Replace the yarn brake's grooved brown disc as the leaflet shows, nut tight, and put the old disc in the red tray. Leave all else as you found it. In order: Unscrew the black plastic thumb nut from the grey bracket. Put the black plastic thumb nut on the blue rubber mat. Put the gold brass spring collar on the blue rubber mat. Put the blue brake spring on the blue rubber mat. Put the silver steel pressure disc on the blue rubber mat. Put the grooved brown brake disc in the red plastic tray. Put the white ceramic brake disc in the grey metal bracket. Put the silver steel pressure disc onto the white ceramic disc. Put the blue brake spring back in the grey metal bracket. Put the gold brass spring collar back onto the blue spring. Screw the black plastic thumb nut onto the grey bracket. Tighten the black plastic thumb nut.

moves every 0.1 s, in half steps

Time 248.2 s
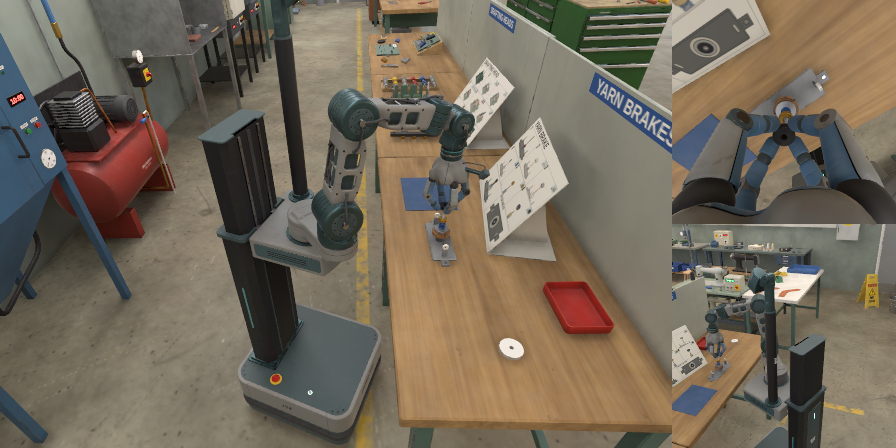C537 R573668497502600501400503491023t500480657i520500657m500522657r478500656e506587471

R511474552509536479500t500511495i482500490m501483491r516500492
R513490562511542474500t500512494i479500489m501481490r518500491
R512500569512546471500t500514493i477500487m501478488r521500489
R513506573513548473500t500515493i476500487m501477488
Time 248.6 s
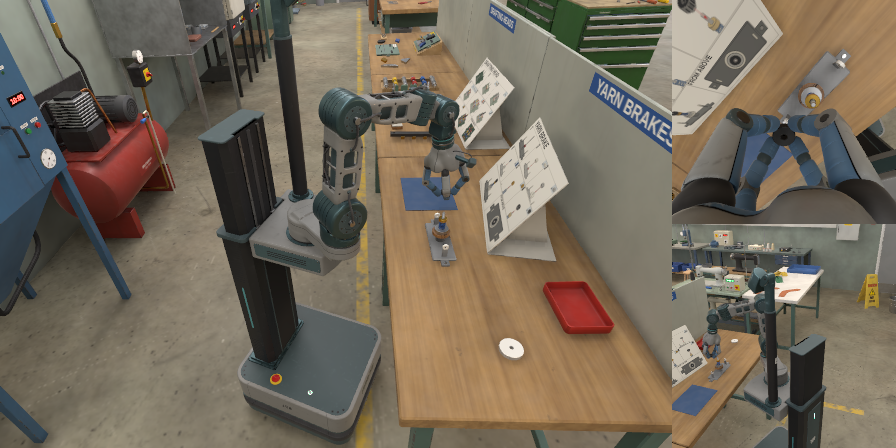C537 R576665509520598504404519521023t500479657i520500657m500522657r478500657e502587471

R517516577516550480500m501477488
R519526581518552490500m501477488
R519538581517554504500e547516554
R521544580514554513500e562522565
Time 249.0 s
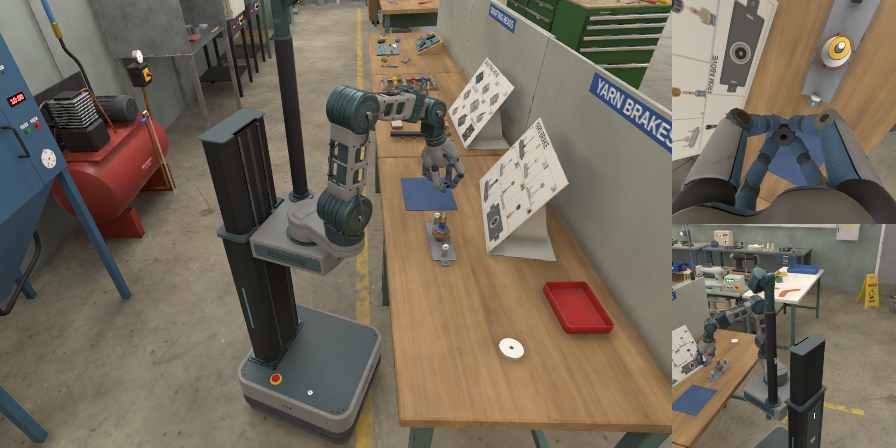C537 R580670526529595505421521557023t500480657i520500657m500522657r478500657e508588479

R518550575509550522500
R523552575503548529500
R522554573501548532500
R519554566502544530500
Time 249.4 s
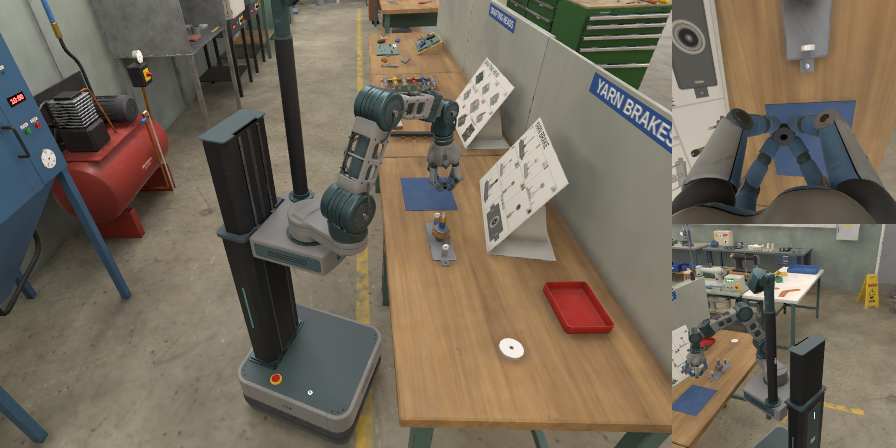C537 R584681541512599500444506583023t500480657i520500657m500522657r478500657e525594495

R514566548501532523500
R507576527502520514500
R502566510
R501546502
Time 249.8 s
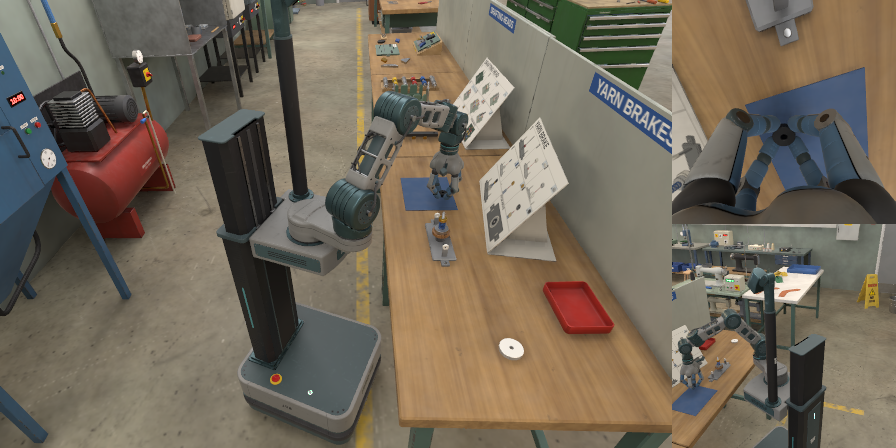C537 R586695549500600500458500591023t500480657i520500657m500522657r478500657e536602504

R499524498
R499508498t500512495i479500489m501481490r518500491
Rt500510496i483500491m501484492r515500493
Rm501484492
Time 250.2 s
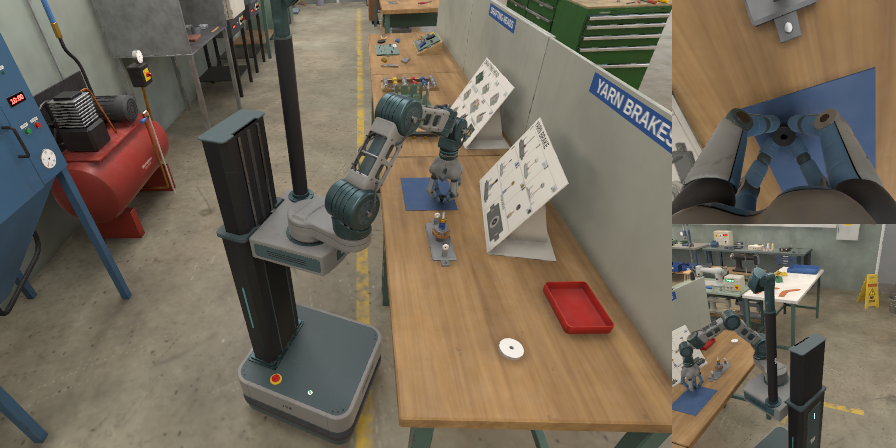C537 R586698549500600500458500591024t500479657i521500657m500522657r478500657e537602505

Rm501484492
R500502500m501484492
R500508500
R500510500
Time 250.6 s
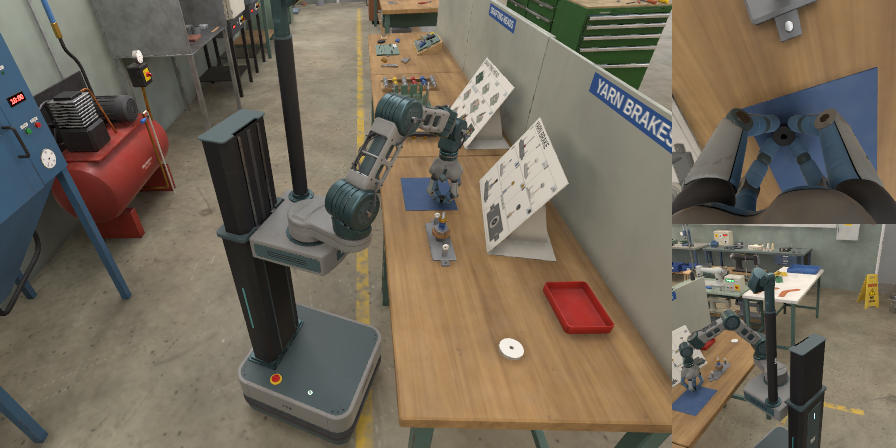C537 R586699549500600500458500591024t500479657i521500657m500522657r478500657e537603505

R500510500
R500510500
R500500500t500512494i480500490m501482491r518500491
Ri479500489m501481490r519500490
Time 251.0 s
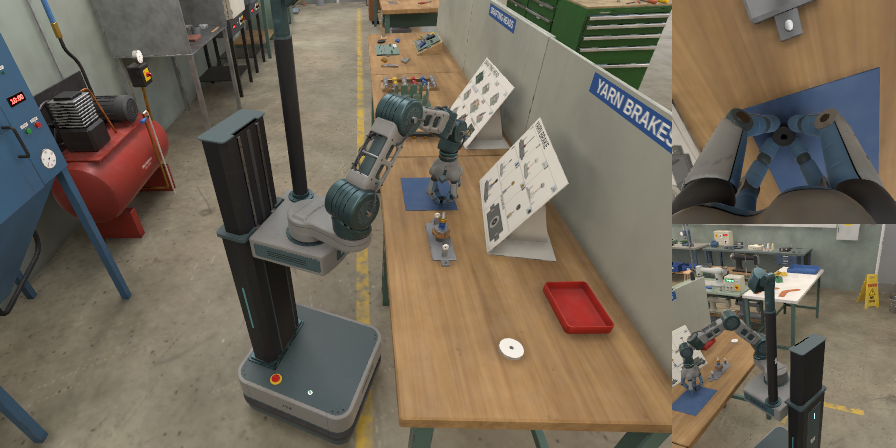C537 R586700549500600500458500591024t500479657i521500657m500522657r478500657e537603505

Rm501481490
Rt500512494m501480490
Rm501481490
hold
Rt500510495i482500491m501483492r516500492
Rt500504498i492500497m500493497r507500497
Rt500499500i501500500m500501500r499500500
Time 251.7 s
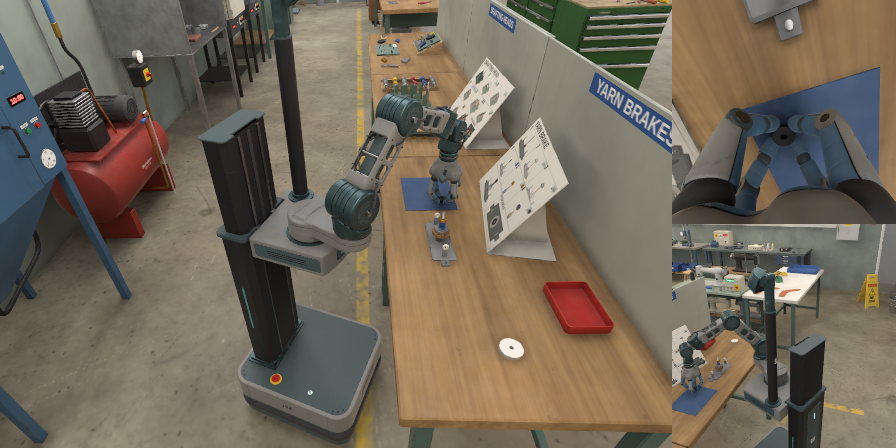C537 R586700549500600500458500591024t500479657i521500657m500522657r478500657e537603505

Rt500497500i503500500m500503500r497500500
Rt500496500i505500500m500505500r496500500
Rt500493500i508500500m500506500r494500500
Ri509500500
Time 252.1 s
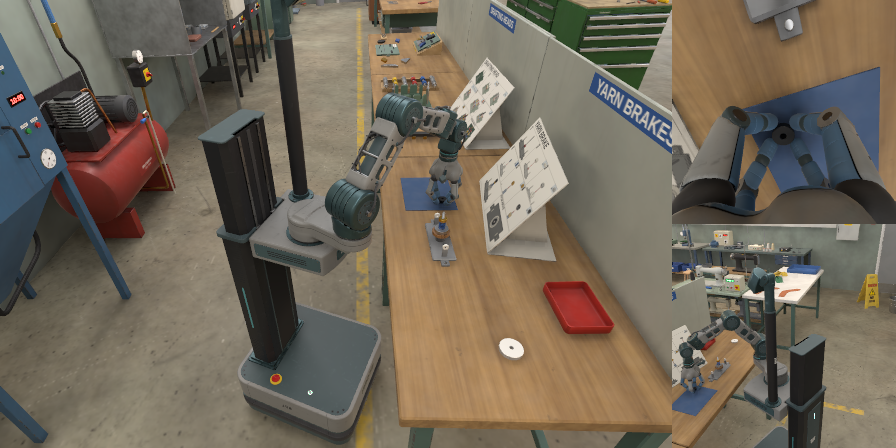C537 R586700549500600500458500591033t500474657i525500657m500527657r473500657e537603505

Ri508500500r497500500
R500498500i506500500m500501500
R500482500i501500500
R499460498500502500500t500501499i497500499m500497499r502500499
